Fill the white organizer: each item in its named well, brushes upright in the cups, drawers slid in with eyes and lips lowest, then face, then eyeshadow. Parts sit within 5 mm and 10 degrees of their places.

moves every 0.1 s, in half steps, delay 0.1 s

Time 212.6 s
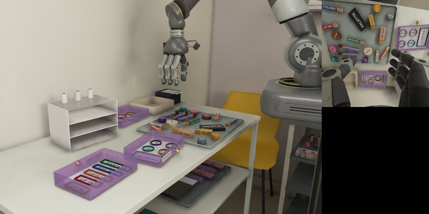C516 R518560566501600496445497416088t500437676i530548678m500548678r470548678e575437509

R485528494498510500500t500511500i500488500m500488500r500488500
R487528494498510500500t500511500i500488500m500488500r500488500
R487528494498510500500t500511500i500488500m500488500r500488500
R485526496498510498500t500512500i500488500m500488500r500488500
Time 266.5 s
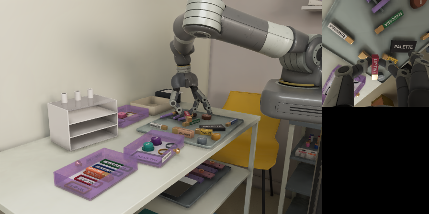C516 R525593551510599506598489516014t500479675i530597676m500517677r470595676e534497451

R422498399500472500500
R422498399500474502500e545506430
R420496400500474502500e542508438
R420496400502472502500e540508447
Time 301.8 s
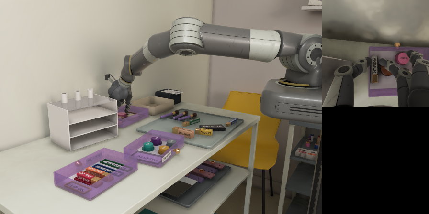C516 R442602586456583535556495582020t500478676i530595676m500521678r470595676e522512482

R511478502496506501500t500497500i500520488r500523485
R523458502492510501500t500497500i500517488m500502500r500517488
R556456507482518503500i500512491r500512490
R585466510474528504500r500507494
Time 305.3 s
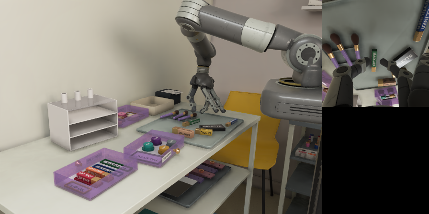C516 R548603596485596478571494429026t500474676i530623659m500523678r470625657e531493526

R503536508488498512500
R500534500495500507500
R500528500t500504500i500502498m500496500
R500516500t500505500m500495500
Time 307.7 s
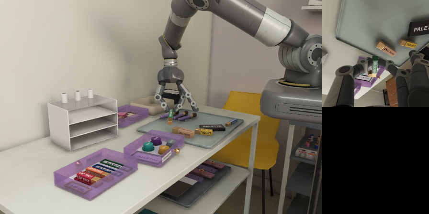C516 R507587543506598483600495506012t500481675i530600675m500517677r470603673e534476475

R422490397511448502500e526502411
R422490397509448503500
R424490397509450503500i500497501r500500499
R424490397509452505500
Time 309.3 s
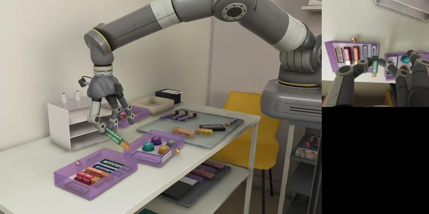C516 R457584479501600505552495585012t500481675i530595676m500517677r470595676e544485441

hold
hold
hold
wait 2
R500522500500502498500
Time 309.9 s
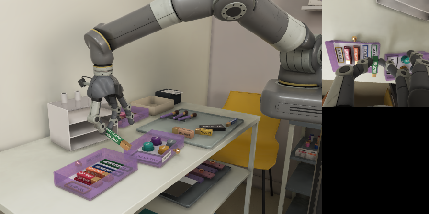C516 R457584479501600505552495585012t500481675i530595676m500517677r470595676e544485441

R498546500499504494500
R498560500499504494500
R498558500499502496500
R502548500
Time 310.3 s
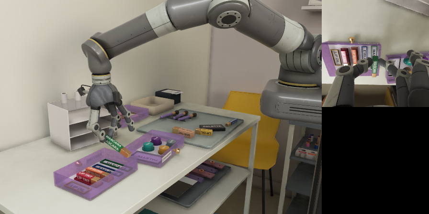C516 R457596479505600504554493584012t500481675i530595676m500517677r470595676e540492443

R500536502t500509497m500485494
R500520500t500503499m500495498
R500508500t500499500m500501500
Rt500498500m500502500
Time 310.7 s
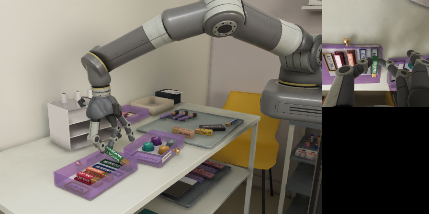C516 R457601479505600504554494584014t500480675i530595676m500518678r470595676e539495443

Rt500497500m500502500
hold
hold
Ri500511494m500501500r500511494
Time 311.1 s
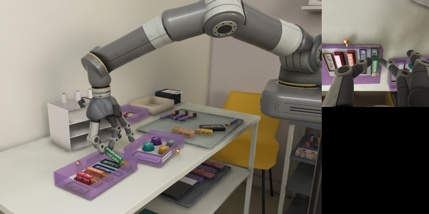C516 R457601479505600504554494584019t500478675i530595676m500520678r470595676e539495443

Rt500499500i500517491m500502500r500517491
Ri500517490r500519489
Ri500516490r500516489
Ri500513490r500511492
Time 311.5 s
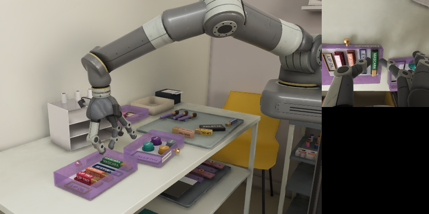C516 R457601479505600504554494584021t500477675i530613666m500521678r470615665e539495443

Rt500499500i500511492r500509492
Rr500506495
Ri500504497r500504496
hold
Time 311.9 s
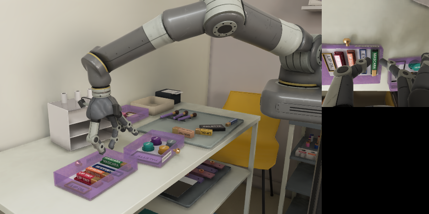C516 R457601479505600504554494584022t500476676i530624658m500522678r470621660e539495443

R505494507500500498500t500493500m500507500
R518478523497500496500r500505496
R534470545495502495500e502470514
R555476572492502491500r500504497
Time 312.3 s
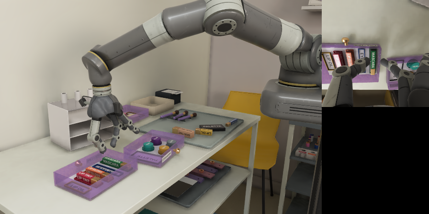C516 R461597484507600502554494584034t500470676i530624658m500528678r470624657e540491444

R568488592490502488500
R576496603489504484500r500499501
R578502604487504482500r500499501
R578504604487504482500e472490574
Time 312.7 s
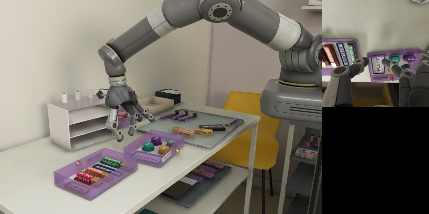C516 R478596504517598494556496583036t500469676i530624658m500528678r470624657e536483456

R579504606486504480500e470498578
R579504606486502480500e471502584
R579506606486502480500
R579506606486504480500
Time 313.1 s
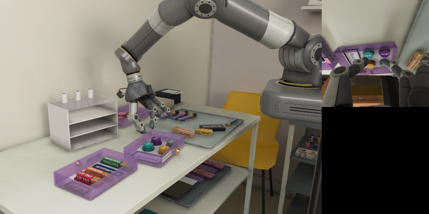C516 R496597527531594483557497582036t500469676i530624658m500528678r470625657e531483475

R578504604489504482500
R575504599491502485500
R567504586492502487500
R549504565494502491500
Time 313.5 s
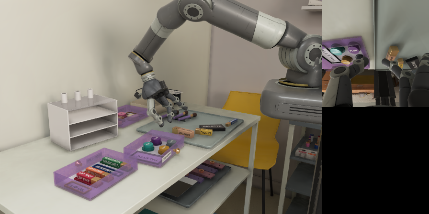C516 R512598548540588474559497581036t500469676i530624658m500528678r470625657e528486494

R532502543497500494500e495514531
R518500521
R508500509
hold
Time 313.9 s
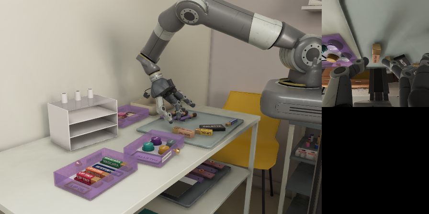C516 R517598554542586473559497581036t500469676i530624658m500528678r470625657e527487498

hold
hold
hold
hold
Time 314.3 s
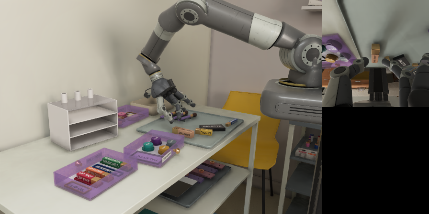C516 R517598554543586473558496581036t500469676i530624658m500528678r470625657e527487498

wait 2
R500526500
R498550500
R498550500
R500536502t500504500m500496500
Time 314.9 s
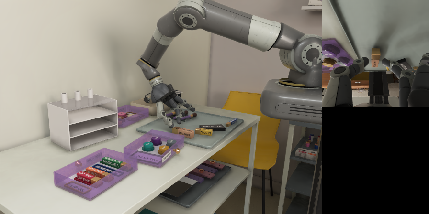C516 R517607555543586473558496581036t500469676i530624658m500528678r470625657e526493500

R500520502m500495500
R500508500t500504500
Rt500504500m500495500
Rt500504500m500495500
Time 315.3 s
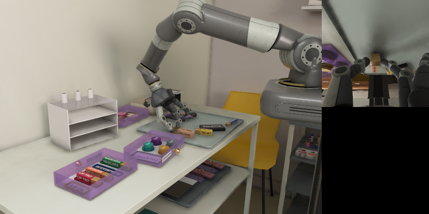C516 R517609555543586473558496581026t500474676i530624658m500523678r470625657e525494500

R500500500t500504500m500499500
Rt500504499i500499500m500494498r500499501
R500496500t500508497i500496503m500486495r500495504
R500476500500498500500t500512495i500492506m500479491r500491507
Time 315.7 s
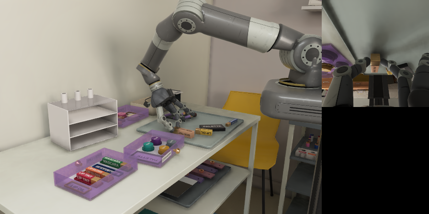C516 R517608555543586473558496581023t500475675i530618663m500522678r470621660e525494500

R498456502500494500500i500493506m500480492r500492507
R487448518500474502500t500513496i500495504m500479492r500492506
R473454535503452504500i500497502r500492506
R465464542503438506500i500497502r500492505
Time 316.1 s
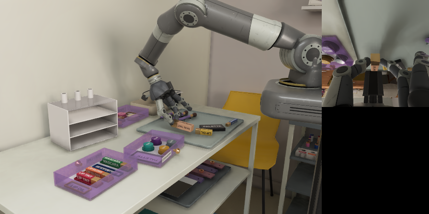C516 R513598560546588486536496593022t500476675i530610669m500521677r470612668e527488498

R465474542501432506500i500497502r500492505
R467480542501432506500i500497502r500492505e505486481
R468484542501432506500r500492505
R472484539501432506500
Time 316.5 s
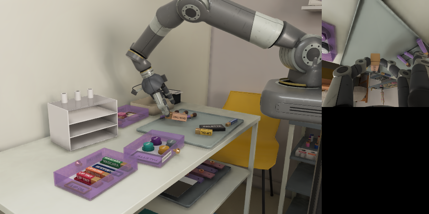C516 R507594569544590507491497600022t500476675i530607671m500521677r470603673e529484496

R474486537499432508500
R474486537499432508500
R474488537499434506500
R476488538497434505500
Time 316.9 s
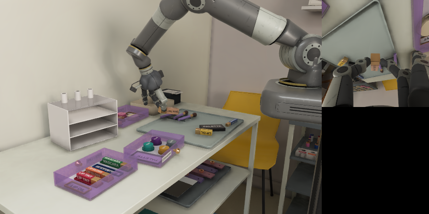C516 R500591578531592525443496582022t500476675i530607671m500521677r470600675e533476495

R476488538495432505500
R478488538495432505500
R476488537495432505500
R476488538495432505500
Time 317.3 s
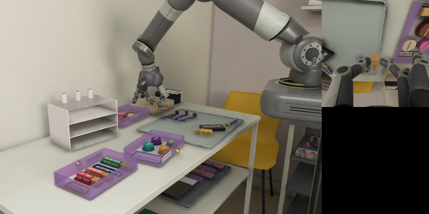C516 R494589587510594533407497537022t500476675i530607671m500521677r470600675e539467503

R476488540494434503500
R476488540494434503500
R474488541492432501500
R473488545492432501500
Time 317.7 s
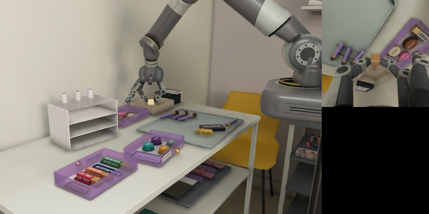C516 R489587595495595530400497492022t500476675i530607671m500521677r470600675e547461518

R471488547492432501500
R471488547494434499500e534512583
R470486550493434497500e528524581
R466486552493432497500e524536583
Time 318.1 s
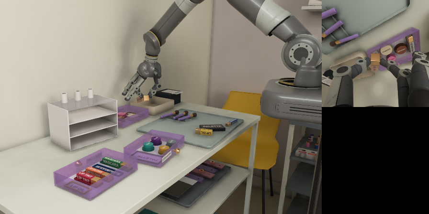C516 R481583607483597517421497439022t500476675i530607671m500521677r470600675e555463537

R465486555494436499500
R469490548496448499500
R476492537498462498500
R485494521500478500500
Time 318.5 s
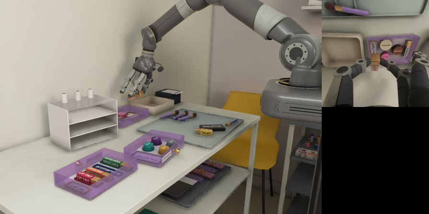C516 R475581616480598507447496415022t500476675i530607671m500521677r470600675e557474550

R493496509500492500500
R498498502500498500500
hold
hold
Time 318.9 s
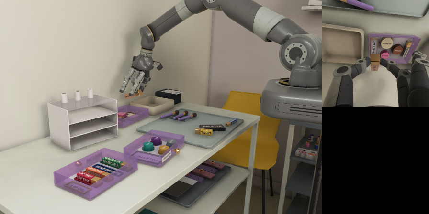C516 R474581617480598507449496414022t500476675i530607671m500521677r470600675e557476552

hold
hold
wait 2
R502518500503500504500
R506538499505502505500
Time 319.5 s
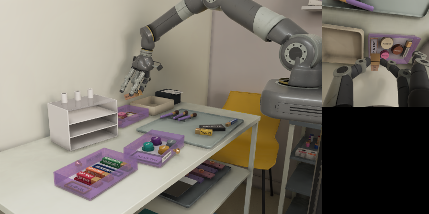C516 R475584616479597508449496414022t500476675i530607671m500521677r470600675e557475552

R508550497505502507500
R506550497505502507500
R504550497505502505500
R502548498
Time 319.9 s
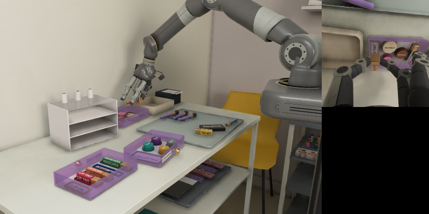C516 R476594616475596512448497415022t500476675i530607671m500521677r470600675e557477553

R502540500
R500528502
R498516500
R496506501t500510497m500485495
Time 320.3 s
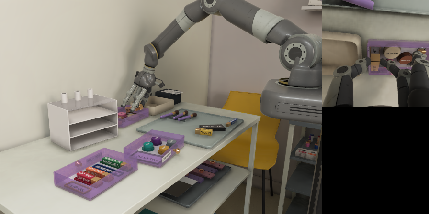C516 R475601616475596512448497415022t500476675i530607671m500521677r470600675e556480554

R496500501t500503499m500495499
Rt500499500m500501500
Rt500498500m500502500
Rt500497500m500502500
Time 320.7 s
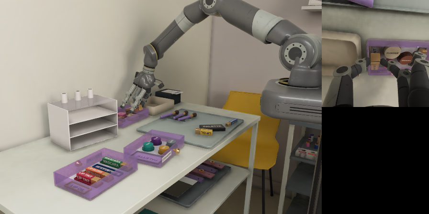C516 R475601616475596512448497415027t500474676i530607671m500524678r470600675e556481554

hold
hold
Rt500499500i500507495m500502500r500510494
Rt500499500i500510493r500514491
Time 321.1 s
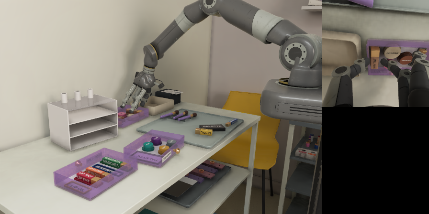C516 R475601616475596512448497415030t500472676i530610669m500525678r470604672e556481554

Ri500510493r500514491
Rt500499500i500509493r500513490
Ri500506495r500512491
Ri500505496r500509492
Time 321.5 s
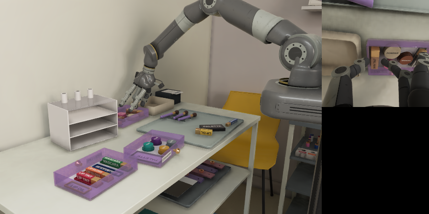C516 R475601616475596512448497415032t500471676i530619662m500526678r470619662e556481554

R502496500t500504500i500506495m500496500r500506495
R514478498498506500500t500502500i500504496m500496499r500502498
R531462491496512501500t500507498i500500499m500490497r500496503
R562460482494522501500t500501500i500502498m500498500r500501500
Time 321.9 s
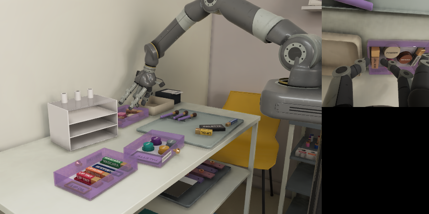C516 R478597615475596512444496417024t500474675i530621661m500522677r470623658e558476553

R591472473490532500500t500506499i500502498m500492498r500498502
R608482468488542498500t500500501i500506495m500503502r500503497
R616490466486548498500t500503500i500504497m500495499r500500501e537436467
R620496464486552498500t500499501i500505496m500504502r500502498e535442468
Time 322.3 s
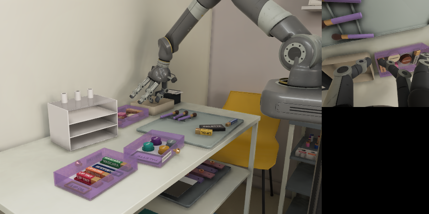C516 R501592609478597511422490438019t500477675i530622659m500519677r470623658e567460547

R620500464485554496500m500503501
R620500464485556496500
R620500464485558496500t500499500
R620500464485560496500i500502498
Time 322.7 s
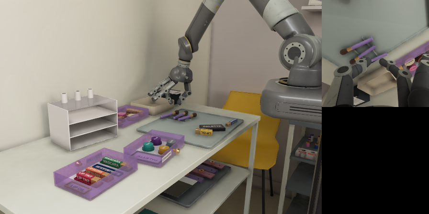C516 R530592599484598509402486484022t500476676i530623659m500521678r470624657e576449541

R620502464487560496500
R618502464489558494500
R618500464489556494500
R618502464491554495500
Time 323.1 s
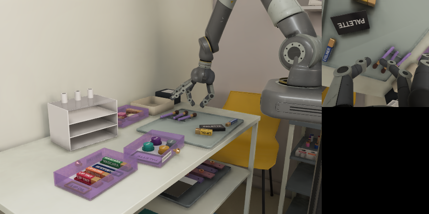C516 R557592591490599507405488528022t500476676i530623659m500522678r470624657e583442535

R616508466491550495500
R612518467493544495500
R600526469495536495500
R569530478495526497500e507508515
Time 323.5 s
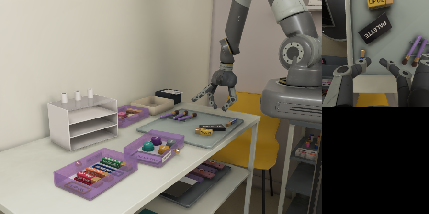C516 R580596583494600505418492557022t500476676i530623659m500522678r470624657e591440535

R539532489497518496500
R517524495
R508512497500502498500
R504504499
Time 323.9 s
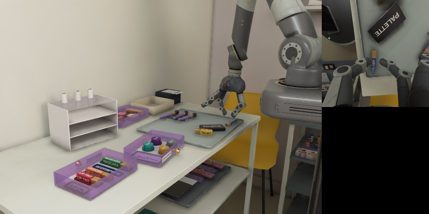C516 R583600582495600504422494562022t500476676i530623659m500522678r470624657e590442538

hold
hold
hold
hold
hold
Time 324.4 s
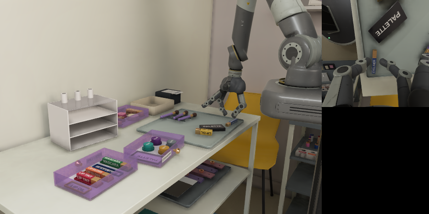C516 R583601582495600504422494562022t500476676i530623659m500522678r470624657e590442538

hold
R499524496498502500500
R499546492
R499548494
R500534498t500504500i500502498m500495500
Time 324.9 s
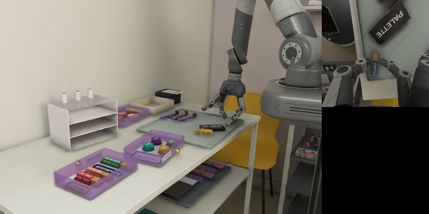C516 R583607581496600503422495563022t500476676i530623659m500522678r470624657e589446545

R500520498t500505500
Rm500494500
Rt500505500m500494500
Rt500505500m500494500
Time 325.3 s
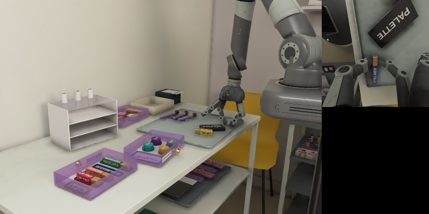C516 R583611581495600503422494563013t500480676i530622660m500517678r470624657e590448548

R500500500t500502499m500495498r500500501
Rt500507497i500499500m500488494r500496504
R500496500t500512494i500496504m500481490r500493506
R500476500i500493506m500481491r500493506
